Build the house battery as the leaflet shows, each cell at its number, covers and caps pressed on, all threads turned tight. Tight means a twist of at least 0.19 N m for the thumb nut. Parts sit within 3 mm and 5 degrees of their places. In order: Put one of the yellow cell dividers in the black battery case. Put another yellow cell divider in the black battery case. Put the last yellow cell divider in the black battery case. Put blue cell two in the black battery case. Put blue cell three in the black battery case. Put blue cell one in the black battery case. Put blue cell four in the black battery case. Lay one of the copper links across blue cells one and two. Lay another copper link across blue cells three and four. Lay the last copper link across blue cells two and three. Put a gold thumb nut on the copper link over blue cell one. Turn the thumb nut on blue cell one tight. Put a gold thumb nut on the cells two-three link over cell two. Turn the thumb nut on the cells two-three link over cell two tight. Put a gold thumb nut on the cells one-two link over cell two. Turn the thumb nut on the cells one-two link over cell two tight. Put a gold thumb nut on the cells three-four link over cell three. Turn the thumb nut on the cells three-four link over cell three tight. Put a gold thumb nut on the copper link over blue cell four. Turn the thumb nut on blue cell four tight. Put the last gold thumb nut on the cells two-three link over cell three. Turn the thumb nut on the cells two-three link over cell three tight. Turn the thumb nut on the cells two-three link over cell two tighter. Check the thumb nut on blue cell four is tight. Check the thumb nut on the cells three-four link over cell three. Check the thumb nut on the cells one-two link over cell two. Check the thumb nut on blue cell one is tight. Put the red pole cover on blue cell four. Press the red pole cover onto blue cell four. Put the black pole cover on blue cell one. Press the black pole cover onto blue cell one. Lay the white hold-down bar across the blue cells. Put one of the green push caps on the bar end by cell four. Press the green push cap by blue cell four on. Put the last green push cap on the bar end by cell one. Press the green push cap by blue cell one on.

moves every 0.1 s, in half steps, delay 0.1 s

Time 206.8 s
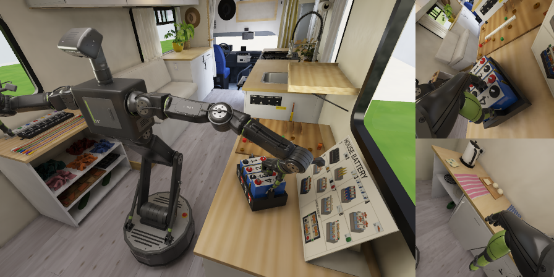C534 R304581393499600500506500400096t515488623i521606624m504606625r487607622l472604602e252572460 L557644389485599499514501401041t516481625i524425625m507425625r490457556l478458551e507577408

L496492506
hold
hold
hold
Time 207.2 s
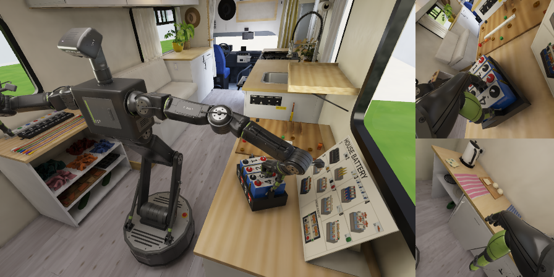C534 R304581393500600500506500400096t515488623i521606624m504606625r487607622l472604602e252572460 L557645389485599499514501401041t516481625i524425625m507425625r490457556l478458551e507578407

L496496506t500472492i498514497m499514495
Lt501500500i500501500m500501500
Lt500502500i500498500m500498500
L495496504498500501500t500503500i500495500m500495500
